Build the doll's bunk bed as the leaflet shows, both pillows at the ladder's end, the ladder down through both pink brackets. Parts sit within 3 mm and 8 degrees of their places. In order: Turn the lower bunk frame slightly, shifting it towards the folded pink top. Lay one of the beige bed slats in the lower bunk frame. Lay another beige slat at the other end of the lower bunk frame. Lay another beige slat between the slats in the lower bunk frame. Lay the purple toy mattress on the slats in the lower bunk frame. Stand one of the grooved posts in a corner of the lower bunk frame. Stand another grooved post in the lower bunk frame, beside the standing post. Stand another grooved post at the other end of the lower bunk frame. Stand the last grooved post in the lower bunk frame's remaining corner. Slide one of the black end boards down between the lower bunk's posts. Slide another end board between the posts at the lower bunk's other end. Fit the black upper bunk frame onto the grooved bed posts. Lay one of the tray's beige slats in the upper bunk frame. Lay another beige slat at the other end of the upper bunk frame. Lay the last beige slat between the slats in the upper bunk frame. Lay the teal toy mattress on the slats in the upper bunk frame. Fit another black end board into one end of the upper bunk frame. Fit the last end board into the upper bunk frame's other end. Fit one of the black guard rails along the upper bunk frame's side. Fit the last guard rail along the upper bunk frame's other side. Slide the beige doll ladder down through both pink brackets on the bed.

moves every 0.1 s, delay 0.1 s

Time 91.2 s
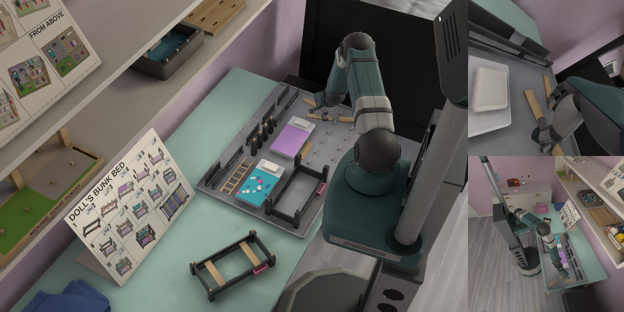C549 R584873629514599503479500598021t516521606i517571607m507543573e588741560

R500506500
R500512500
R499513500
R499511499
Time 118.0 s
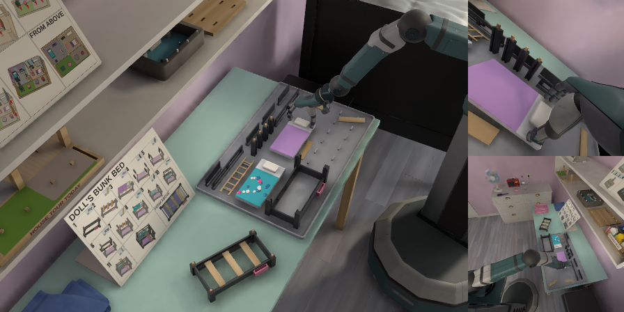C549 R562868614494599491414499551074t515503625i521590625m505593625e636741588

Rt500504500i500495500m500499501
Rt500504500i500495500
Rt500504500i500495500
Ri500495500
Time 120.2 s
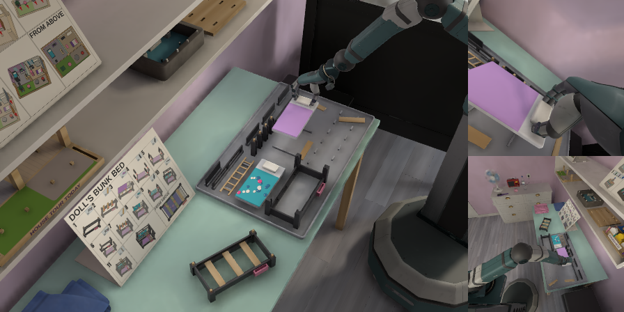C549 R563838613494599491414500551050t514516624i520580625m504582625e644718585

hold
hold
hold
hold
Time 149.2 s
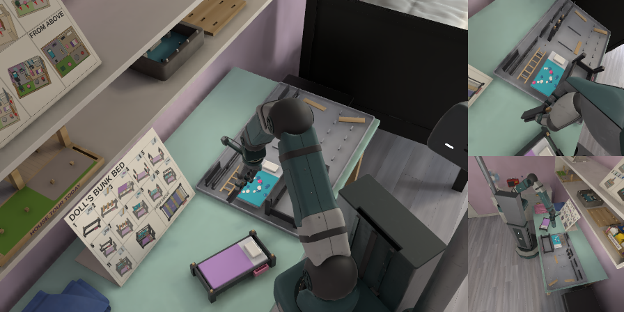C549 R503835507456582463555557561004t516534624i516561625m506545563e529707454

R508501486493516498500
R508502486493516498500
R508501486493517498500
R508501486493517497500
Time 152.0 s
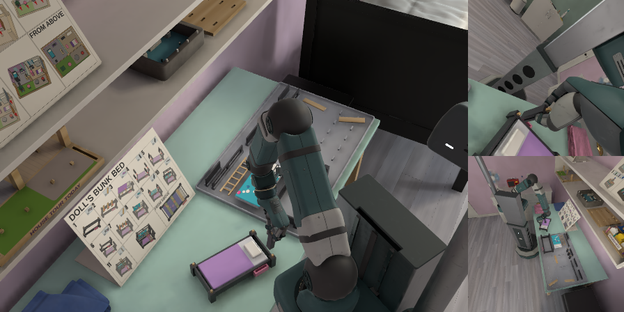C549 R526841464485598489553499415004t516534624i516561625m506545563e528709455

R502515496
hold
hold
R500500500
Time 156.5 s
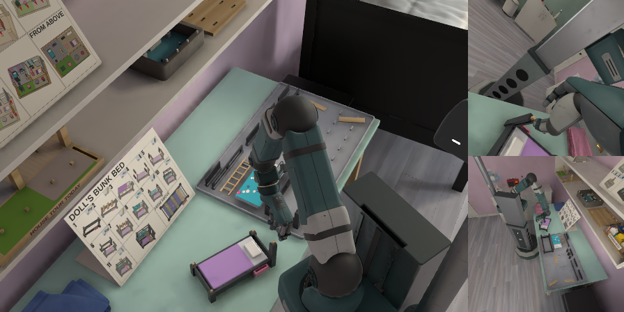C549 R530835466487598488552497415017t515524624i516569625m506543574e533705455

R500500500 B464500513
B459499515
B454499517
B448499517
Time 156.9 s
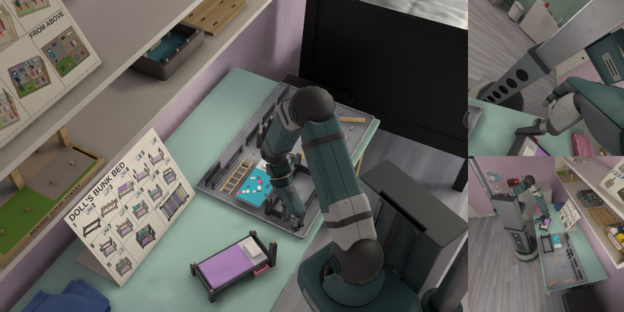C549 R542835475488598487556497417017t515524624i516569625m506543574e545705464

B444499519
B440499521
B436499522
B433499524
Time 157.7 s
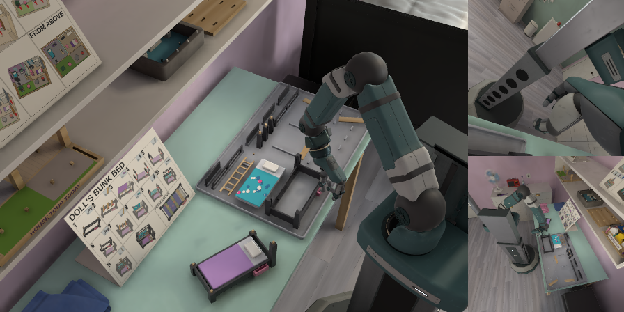C549 R576835506489598486567497426017t515524624i516569625m506543574e581705495

B427498525
B428498524
B429498524
B431498524
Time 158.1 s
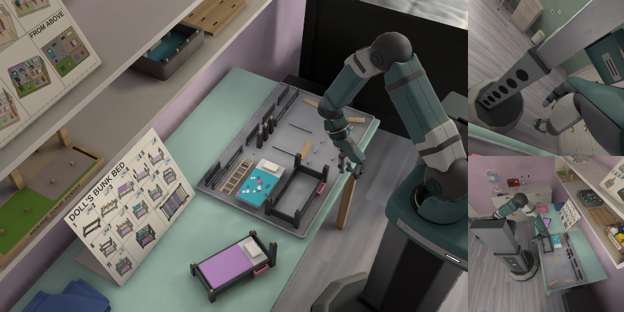C549 R593835525490598485573497431017t515524624i516569625m506543574e598705515

B433499523
B437499521
B440499521
B444499520
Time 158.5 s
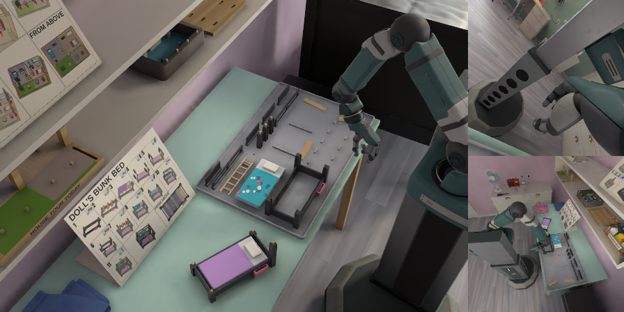C549 R607835543491598484577497436017t515524624i516569625m506543574e613705533

B449499518
B455499516
B460499514
B466499512
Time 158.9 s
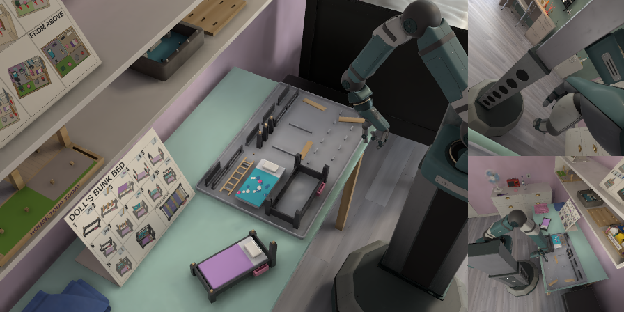C549 R616835556492598484580497440017t515524624i516569625m506543574e623705547

B472499509
B479500506
B485500504
B492500503
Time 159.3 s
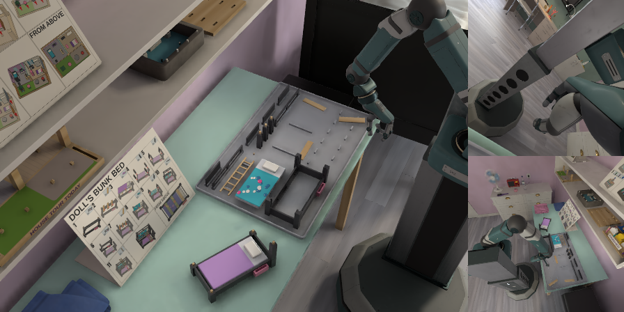C549 R621835564493598484581496442017t515524624i516569625m506543574e627705554

hold
hold
R492501501500494505500 B500500500
R485501504499488510500t500499500i500501500
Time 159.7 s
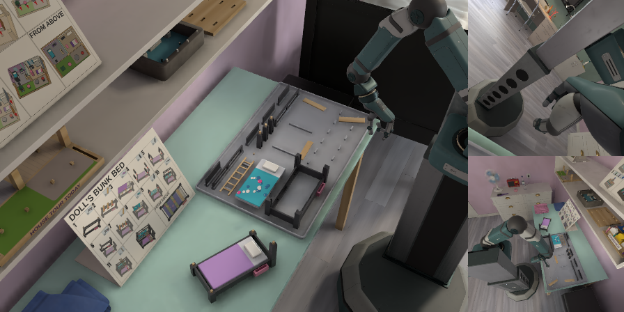C549 R620835564490598483583499445017t515524624i516569625m506543574e627705554

R483501505499486512500
R483502505499486512500
R483502505499485511500
R482502506499485511500
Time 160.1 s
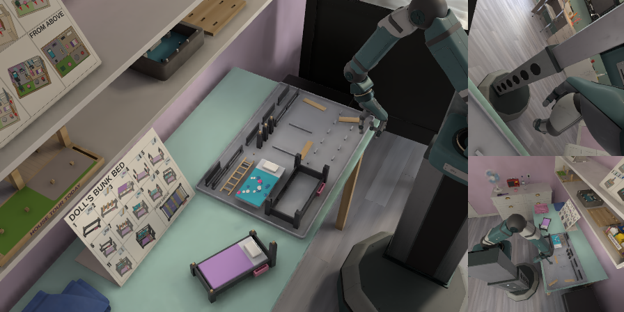C549 R612835566478595478592513464018t515523624i516570625m506543574e627704553

R482502506500485511500
R483502505500485511500
R482501505500485511500
R482501505500485510500
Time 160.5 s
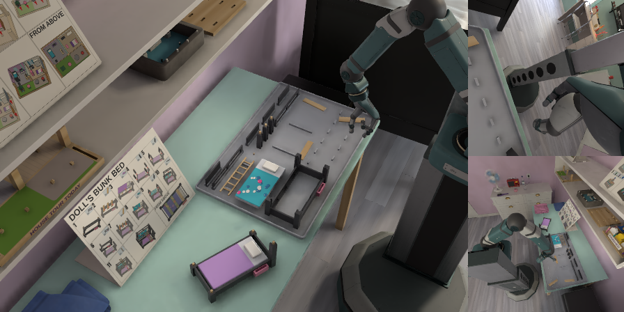C549 R603836568468591472595529486018t515523624i516570625m506543574e626704551

R482502506500484510500
R482502506501484510500
R482502505501484510500
R482502505501484509500
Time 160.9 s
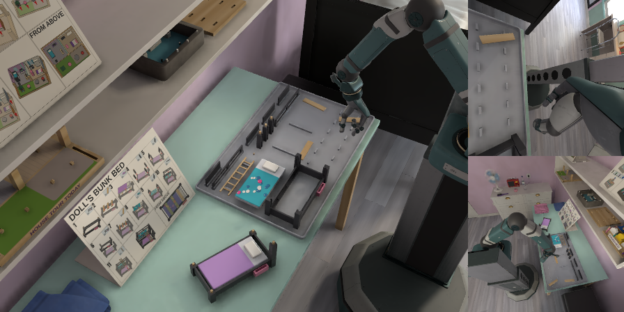C549 R595837571464586464590542509018t515523624i516570625m506543574e624704550

R482502506502484509500
R482502506502484509500
R482501506502484508500
R481501505502484508500
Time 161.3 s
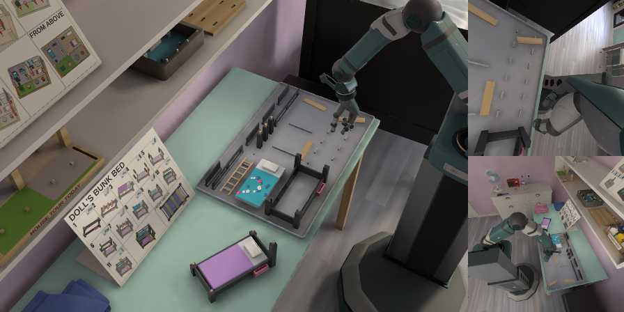C549 R587838573463582456579552531018t515523624i516570625m506543574e623705550

R481502505503484508500
R482502505503484508500
R482501506503483507500
R481501506503483507500
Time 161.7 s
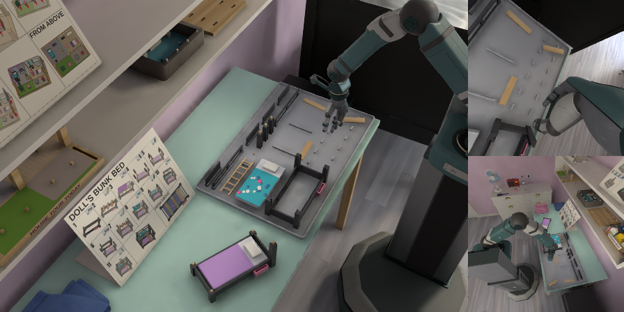C549 R579838575465580451562559551018t515523624i516570625m506543574e621707550

R481502505504484507500
R480501505504484507500
R481501504504483506500
R481501505505483506500
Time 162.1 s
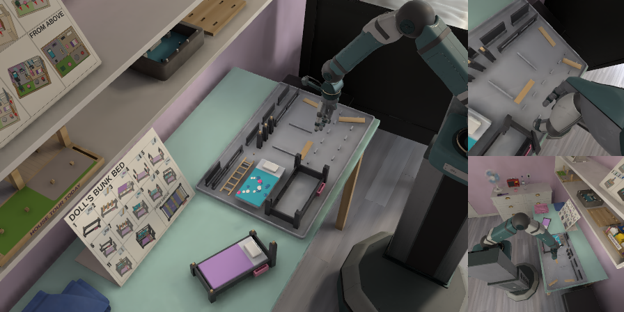C549 R571839577471580447541560568018t515523624i516570625m506543574e619709549

R481502505505483506500
R480501505505483506500
R480501504505484505500
R481501504506484505500
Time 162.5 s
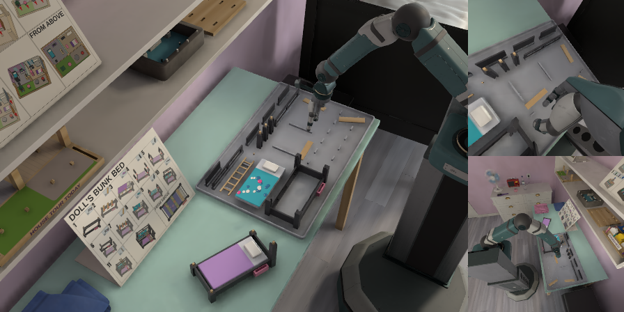C549 R562840579478582446518557580018t515523624i516570625m506543574e616712549

R481501504506483505500
R481501504506483505500
R481501503507484505500
R480501503507484505500
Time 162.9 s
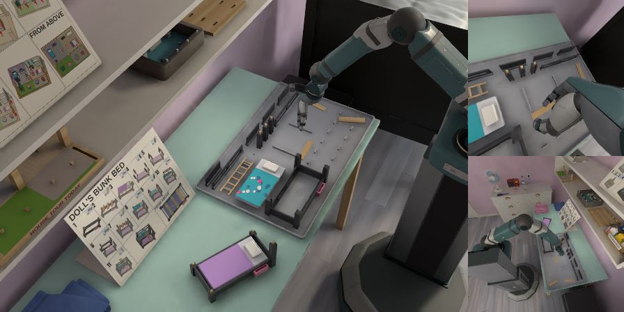C549 R554840581486585450492550586018t515523624i516570625m506543574e614714549

R480501503507483504500
R480501503507483504500
R481501504508484504500
R481500504508484504500
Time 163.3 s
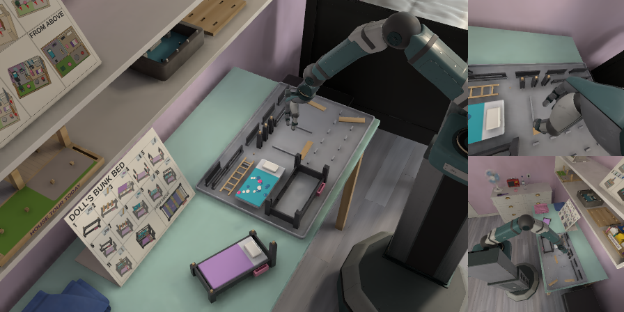C549 R546841583493590457468539586018t515523624i516570625m506543574e611717548

R481501503508484504500
R481501502509484503500
R480501502509485503500
R481501503509485503500
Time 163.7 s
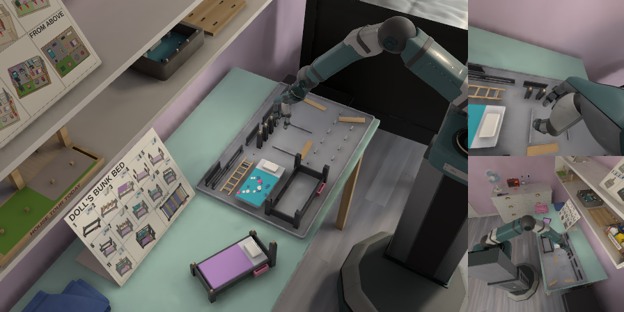C549 R538841585498595468446526580018t515523624i516570625m506543574e608721548

R481501503510485503500
R481501502510485503500
R481501502510485503500
R481501503511485503500
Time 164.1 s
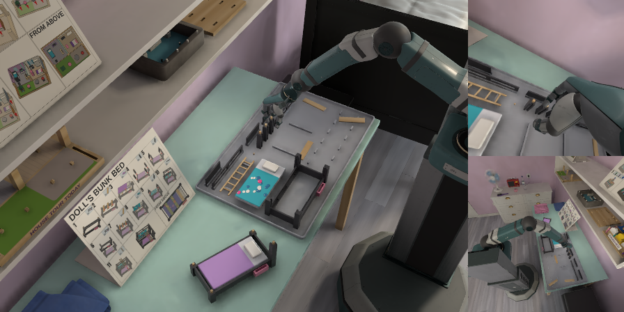C549 R530842587501598482428513568018t515523624i516570625m506543574e606725547

R482502502511485502500
R482505502511486502500
R485514501509489502500
R490521501506493501500
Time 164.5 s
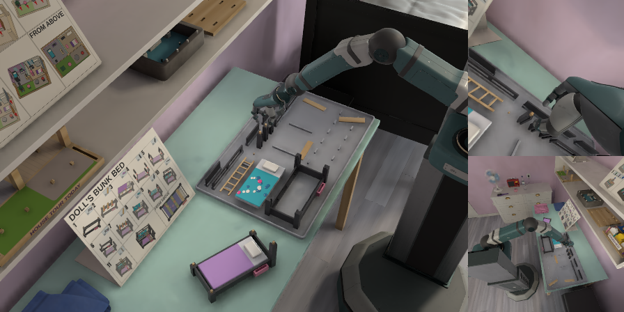C549 R522845589500600497415502553018t515523624i516570625m506543574e603730546

R495515501503497501500
hold
hold
R501500499500500500500
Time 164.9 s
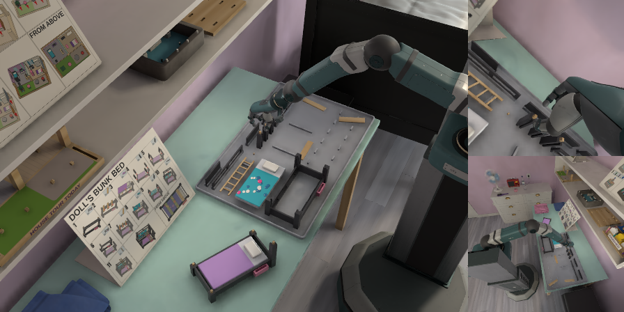C549 R521849589500600500414500551018t515523624i516570625m506543574e602734547

hold
hold
R500509500
R500518500
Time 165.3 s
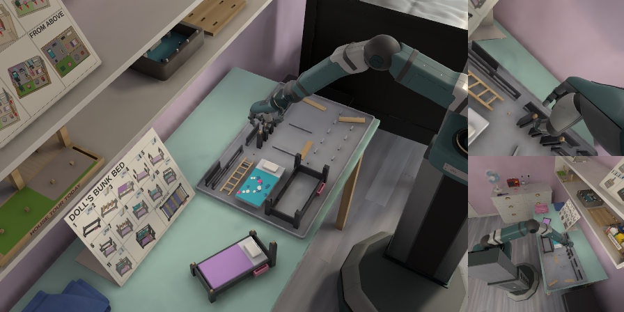C549 R521850589500600500414500551018t515523624i516570625m506543574e601735547

R501521499
R500517500
R500515500
R501514500
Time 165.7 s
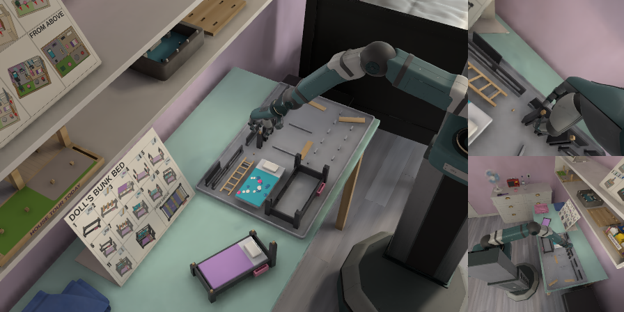C549 R521859589500600500414500551018t515523624i516570625m506543574e600741548

R500508500
hold
R500500499500499500500
Rt500504500i499496500
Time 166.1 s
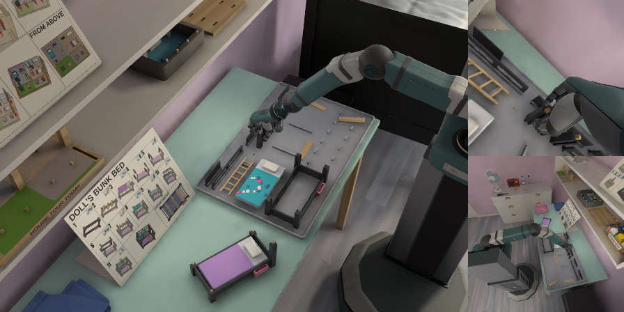C549 R521861589500600500414500550018t515523624i516570625m506543574e600743548

R500500500500500500500
Ri500496500
Rt500503500i500496500
Ri500496500
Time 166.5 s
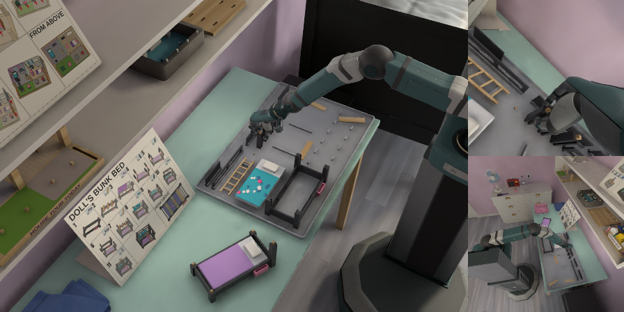C549 R521861589500600500414500550012t515527624i515566625m506543574e600743548

Rt500503500i500496500
Ri500495500
Rt500503500i501495500
Ri501495500
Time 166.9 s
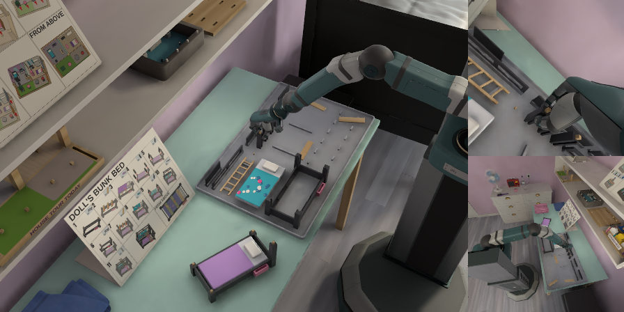C549 R521861589500600500414500550007t515530624i515561625m506543574e600743548

Rt500499500i500499500
Rt500504499i500495498
Rt501511497i501489496m500500497
R501499500t501515496i502486495
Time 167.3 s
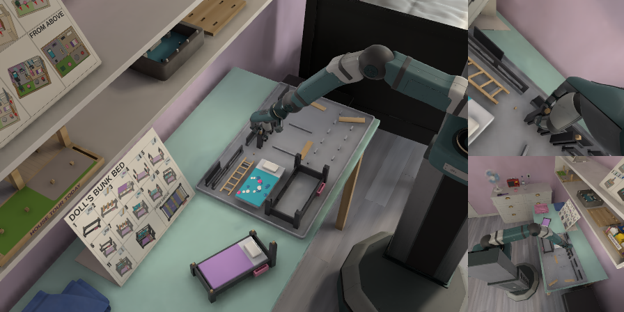C549 R521861589500600500414500550006t515530624i516559625m506543573e600743548

R501493500m500500497
R500486500t501515495i502487495m500500497
R500478500m500500497
R500470500t502514496m500500497
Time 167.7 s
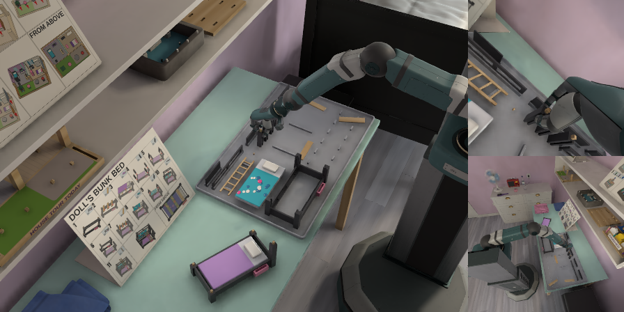C549 R521855589500600500414500550004t515532624i516559625m506544569e601738547

R500463500m500500497
R500458500
R500456500m500500497
R500456500
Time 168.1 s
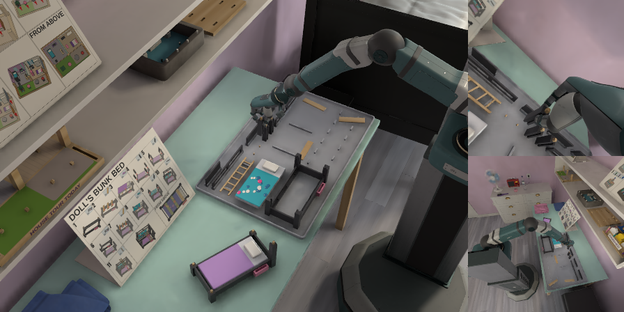C549 R521838589500600500414499550005t515531624i516558625m506544566e604725545

R500456500m500500497
R500459500
R500475500
R500491500m500501499
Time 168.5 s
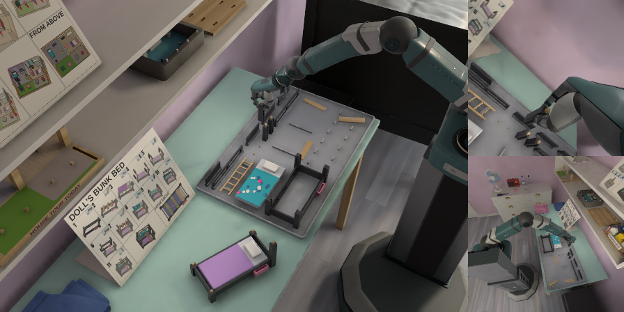C549 R521822589500600500414500550005t515531624i516558625m507544564e609716543

hold
hold
hold
B504500499
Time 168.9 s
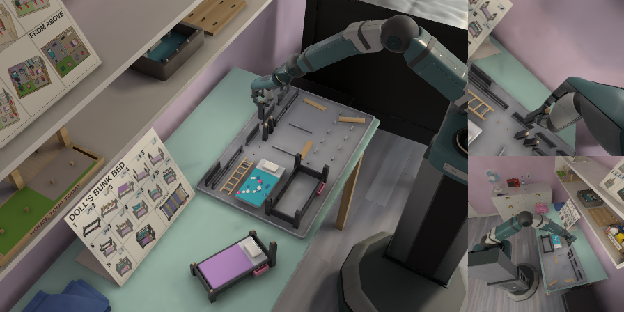C549 R521822589500600500414500550005t515531624i516558625m507545563e609715542

B510500498
B518500498
B526500497
B533500495
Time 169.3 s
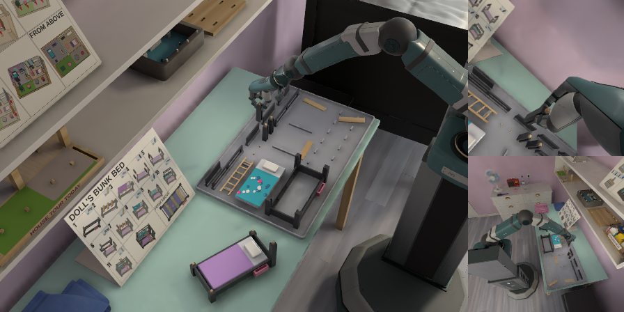C549 R518822584500600500414500551005t515531624i516558625m507545563e605715537

B539500494
B545500493
B551500492
B556499491
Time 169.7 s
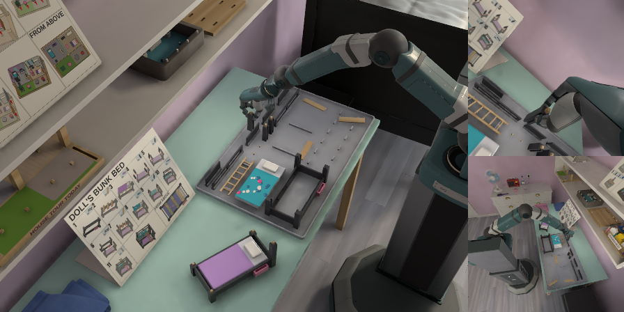C549 R509822571500600500415500552005t515531624i516558625m507545563e595715522

B561499490
B564499491
B567499491
B570499490
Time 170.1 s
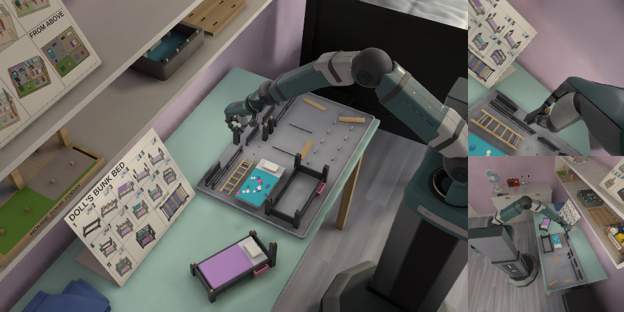C549 R495822554500600500417500555005t515531624i516558625m507545563e580715502

B572499490
B572499490
R500500500 B572500490
B571500491
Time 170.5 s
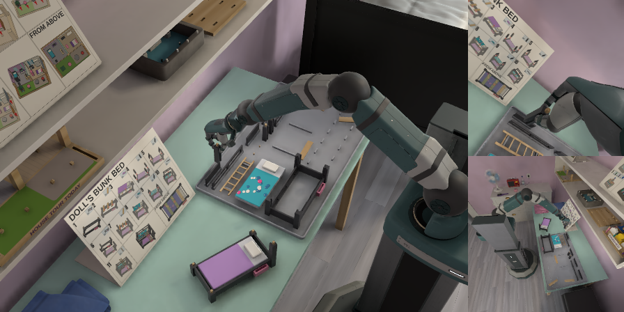C549 R479822533500600500418500558005t515531624i516558625m507545563e562715479

B569499489
B567499488
B564499491
B560500492
